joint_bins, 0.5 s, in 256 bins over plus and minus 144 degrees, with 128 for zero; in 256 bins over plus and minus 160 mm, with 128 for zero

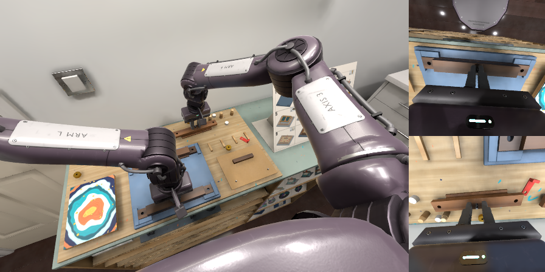R joints 97 19 -126 65 -56 14 -42, 631 -172 52, 14 1 -99, -4 100 0, 22. L joints 99 9 -114 113 -66 -1 13, 337 -6 66, 0 0 -100, -1 100 0, 5. Torso joints 818. Base. Camera 129 -28 632, 58 -22 -78, -35 -94 0

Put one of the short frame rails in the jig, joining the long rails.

128 128 128 128 128 128 128 0 128 128 128 128 128 128 128 50 128 128 128 128
